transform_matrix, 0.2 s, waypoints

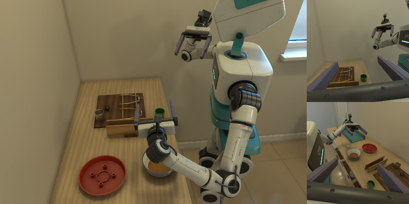R 271 -120 393, 28 82 -50, 92 -38 -10, 128. L 404 241 325, 16 -99 -7, -98 -16 11, 128. Base. Camera 315 997 930, 10 -79 -61, -99 -12 0
right matrix: 0.266 0.921 0.284 0.271 0.430 -0.378 0.820 -0.120 0.863 -0.096 -0.497 0.393; gripper: 0.128
left matrix: 0.124 -0.980 0.157 0.404 -0.051 -0.165 -0.985 0.241 0.991 0.114 -0.070 0.325; gripper: 0.128
base: 0.000 0.000 0.000

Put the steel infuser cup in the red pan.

right matrix: 0.267 0.921 0.283 0.271 0.431 -0.377 0.820 -0.119 0.862 -0.097 -0.497 0.393
left matrix: 0.123 -0.979 0.161 0.404 -0.050 -0.169 -0.984 0.243 0.991 0.113 -0.070 0.325
base: 0.000 0.000 -0.026
